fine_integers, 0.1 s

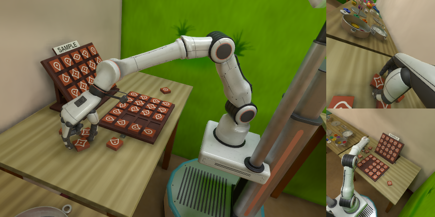R 636 439 27, 2 2 -100, 49 87 3, 36, tips 21 27 177, 21 106 178, 9 62 106, -14 57 94, -31 55 85. Base. Camera 229 924 602, 19 -82 -55, -94 -31 14
63594,43949,2654,7897,30258,414,3561,2117,2703,17655,2101,10605,17812,906,6182,10567,-1416,5699,9412,-3060,5532,8468,0,0,0

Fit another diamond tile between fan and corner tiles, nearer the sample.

63548,43982,2622,8029,30229,393,2148,2117,3903,17655,2101,9505,17812,815,6182,10543,-1431,5709,9389,-2996,5550,8440,0,0,-1
